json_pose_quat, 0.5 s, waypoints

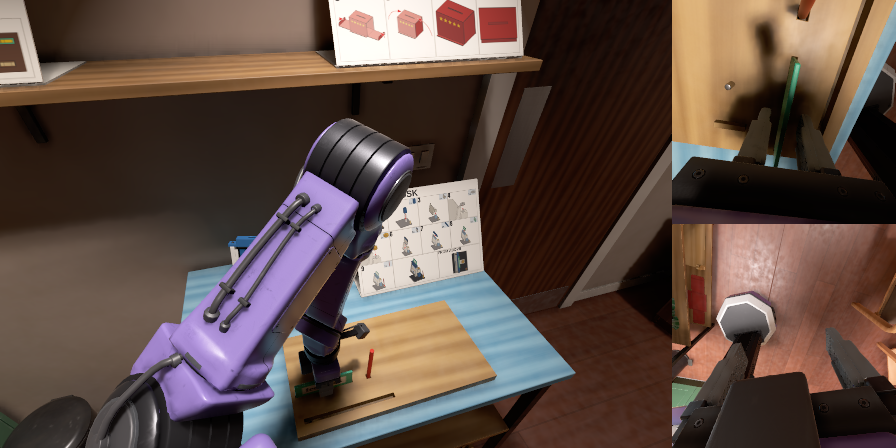R 344 -395 392, 0 0 -100, 0 -100 0, 94. L 313 343 56, 0 0 -100, -43 -90 0, 31. Base. Head 49 37. Camera 107 66 746, 52 60 -60, 75 -66 0
{"right": {"position": [0.344, -0.395, 0.392], "rotation": [0.000, 1.000, 0.000, 0.001], "gripper": 0.094}, "left": {"position": [0.313, 0.343, 0.056], "rotation": [0.002, -0.975, 0.221, 0.000], "gripper": 0.031}, "base": [0.000, 0.000, 0.000], "head": [0.855, 0.646]}

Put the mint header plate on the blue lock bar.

{"right": {"position": [0.343, -0.395, 0.392]}, "left": {"position": [0.313, 0.343, 0.041]}, "base": [0.000, 0.000, 0.001], "head": [0.845, 0.647]}
